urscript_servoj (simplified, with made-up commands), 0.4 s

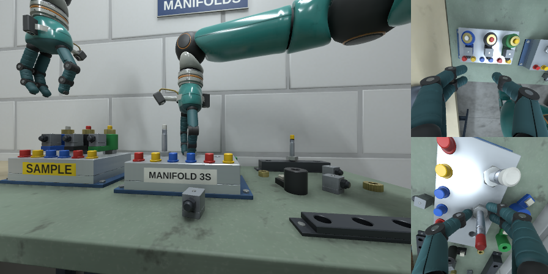R joints 131 29 -79 76 105 -91 57, 502 79 75, -1 1 -100, 94 33 0, 27, tips 0 -22 145, 12 20 146, -12 25 146. L joints 135 97 -78 93 -69 112 -60, 463 398 217, 1 -1 -100, 0 -100 1, 44, tips 0 32 146, 12 -30 147, -12 -30 147. Torso joints 369. Base. Head 6 0. Camera 183 10 104, 99 10 0, 10 -99 0
right: servoj([2.2801, 0.5014, -1.3771, 1.3279, 1.8261, -1.5942, 0.9880])
right: rq_move(200)
right: set_thumb([0.000, -0.022, 0.145])
right: set_index([0.012, 0.020, 0.146])
right: set_middle([-0.012, 0.025, 0.146])
left: servoj([2.3583, 1.6853, -1.3655, 1.6241, -1.2063, 1.9575, -1.0434])
left: rq_move(165)
left: set_thumb([0.000, 0.032, 0.146])
left: set_index([0.012, -0.030, 0.147])
left: set_middle([-0.012, -0.030, 0.147])
set_torso([0.369])
set_base([0.000, 0.000, 0.0000])
set_head([0.1028, 0.0016])

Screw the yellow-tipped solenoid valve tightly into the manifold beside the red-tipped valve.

right: servoj([2.2806, 0.5052, -1.3778, 1.3300, 1.8264, -1.5982, 0.9868])
right: rq_move(176)
right: set_thumb([0.000, -0.028, 0.145])
right: set_index([0.012, 0.028, 0.146])
right: set_middle([-0.012, 0.027, 0.146])
left: rq_move(164)
set_base([0.000, 0.000, 0.0001])
set_head([0.1028, 0.0001])
